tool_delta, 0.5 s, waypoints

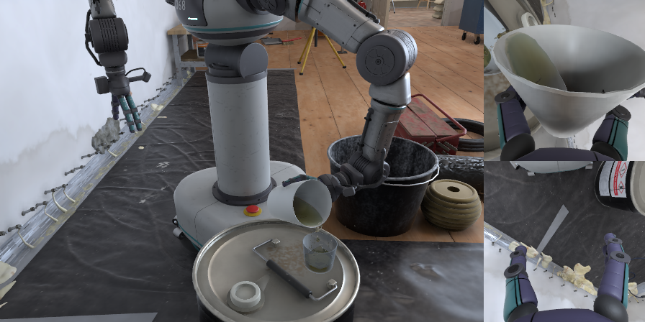R -253 266 762, 1 100 1, 63 0 -78, 83, tips 0 -50 96, 8 49 97, -8 49 97. L 86 396 625, -89 21 -40, -34 -90 29, 68, tips 0 43 96, 8 -37 97, -8 -36 97. Camera 822, -2 43 90, 100 4 0

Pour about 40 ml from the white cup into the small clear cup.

R500500500 L502503500499499495485t500485502i500515500m500515500
